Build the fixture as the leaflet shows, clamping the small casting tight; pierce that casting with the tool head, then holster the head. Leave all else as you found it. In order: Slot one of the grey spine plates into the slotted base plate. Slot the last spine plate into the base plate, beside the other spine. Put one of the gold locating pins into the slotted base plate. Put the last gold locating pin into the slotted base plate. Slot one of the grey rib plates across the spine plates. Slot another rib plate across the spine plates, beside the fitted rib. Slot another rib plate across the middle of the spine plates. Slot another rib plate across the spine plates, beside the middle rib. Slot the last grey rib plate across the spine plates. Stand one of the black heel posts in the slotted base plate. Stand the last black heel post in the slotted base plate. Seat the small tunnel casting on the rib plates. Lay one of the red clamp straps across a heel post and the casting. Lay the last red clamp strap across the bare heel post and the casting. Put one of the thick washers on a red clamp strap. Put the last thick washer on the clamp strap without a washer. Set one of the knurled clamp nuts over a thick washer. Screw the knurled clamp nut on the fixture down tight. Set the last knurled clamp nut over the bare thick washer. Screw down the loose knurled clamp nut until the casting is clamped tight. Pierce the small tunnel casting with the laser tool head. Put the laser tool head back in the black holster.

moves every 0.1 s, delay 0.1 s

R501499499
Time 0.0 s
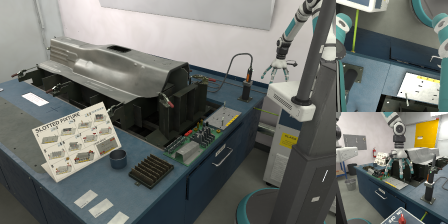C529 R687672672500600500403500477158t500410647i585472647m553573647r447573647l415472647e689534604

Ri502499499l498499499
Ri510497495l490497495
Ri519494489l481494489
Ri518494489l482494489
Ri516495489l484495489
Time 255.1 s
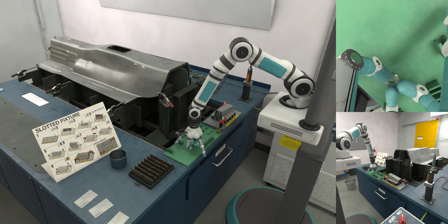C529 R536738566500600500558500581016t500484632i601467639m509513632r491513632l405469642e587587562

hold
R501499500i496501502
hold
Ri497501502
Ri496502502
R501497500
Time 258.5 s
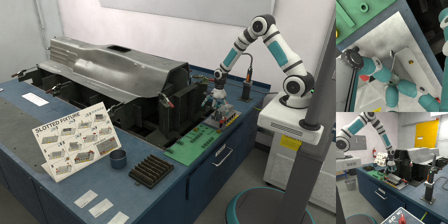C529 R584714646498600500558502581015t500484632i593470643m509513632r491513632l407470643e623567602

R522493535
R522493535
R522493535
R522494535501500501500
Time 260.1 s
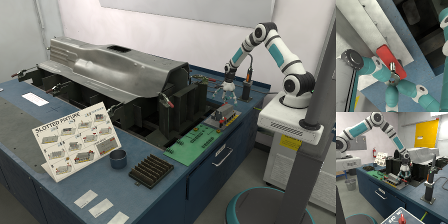C529 R607720685497600500558502581015t500484632i593470643m509513632r491512632l407470643e636581622

hold
R500499499
hold
R499499498
Rt500503498m499498499r501498498
hold
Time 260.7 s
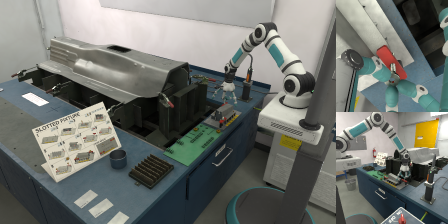C529 R607720685497600500558501581015t500484632i593470643m509513632r491512632l407470643e635581622

hold
R501501500499500501500
R500502501498500501500
R500503501497500501500
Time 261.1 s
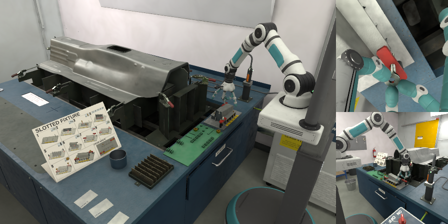C529 R607721685496600499558503581015t500484632i593470643m509513632r491512632l407470643e636582623

R500503501498499502500
hold
hold
R500499499
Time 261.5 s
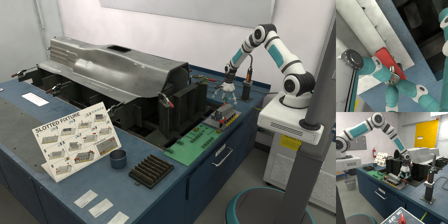C529 R607722685495600497557506582015t500484632i593470643m509513632r491512632l407470643e636583624

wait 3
R501500499
R501501499
R500501499
R500501500
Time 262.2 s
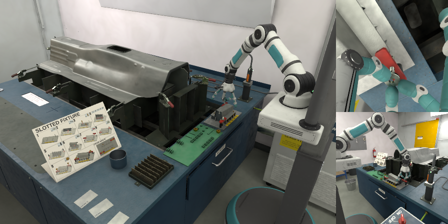C529 R607722685495600497557506582015t500484632i593470643m509513632r491512632l407470643e636583624

R500502499
hold
R501500499
hold
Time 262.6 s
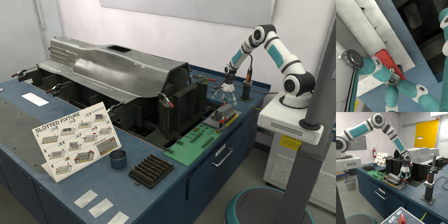C529 R607723685495600497557506582015t500484632i593470643m509513632r491512632l407470643e636584625

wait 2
R500502499
R500505499
R500507499
R500507499
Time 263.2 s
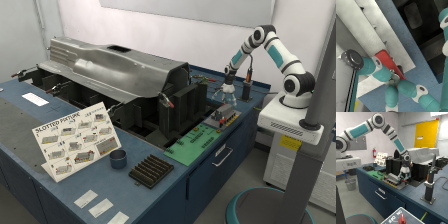C529 R606725685495600497557506582015t500484632i593470643m509513632r491512632l407470643e635585625

R501507500
R501506500
hold
hold
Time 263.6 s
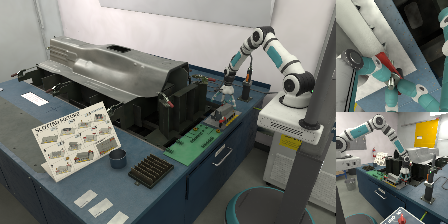C529 R607728685495600497557506582015t500484632i593470643m509513632r491512632l407470643e635587626

hold
hold
R500500499m500498499r500499499
Rt500501499m500499500r500499500
Rt500499500m500501500r500501500
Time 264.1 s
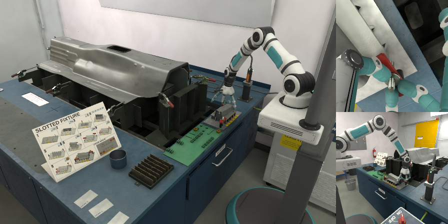C529 R606729685495600497557506582015t500484632i593470643m509513632r491512632l407470643e635587627

Rm500501500r500501500
Rt500498500m501501500r499501500
Rt500496500i508497495m503503500r497503500l492497495
Rt500495500i514495491m504505500r496505500l487496492
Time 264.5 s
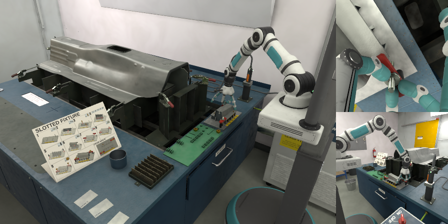C529 R606728685495600497557506582018t500483632i593470643m510514632r490513632l406470643e635587626

Rt500496500i515495490l487496491
Ri511496491r498503501l490496492
Ri507498494l496498496
Rl492497493
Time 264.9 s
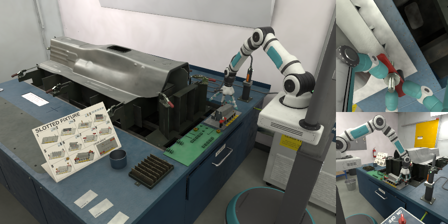C529 R606728685495600497557506582028t500478632i609465632m513518632r487518632l394465635e635587626

Ri503499498
hold
Rl497499497
hold
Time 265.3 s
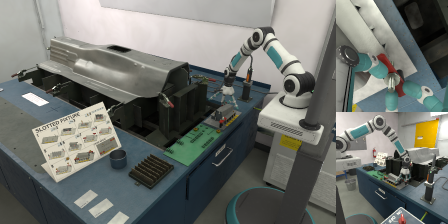C529 R606728685495600497557506582029t500478632i613463629m513518632r487518633l388463630e635587626

R501498499
R501494499
R500489499
R500482499
R499477497
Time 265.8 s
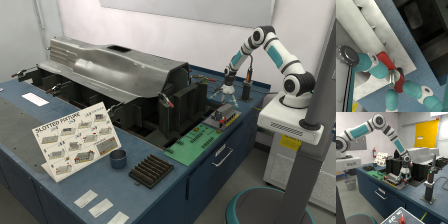C529 R606726685495600497557506582029t500478632i613463629m513518632r487518633l389464631e635586626

R493478490
R485481482
R476481473
R471480466
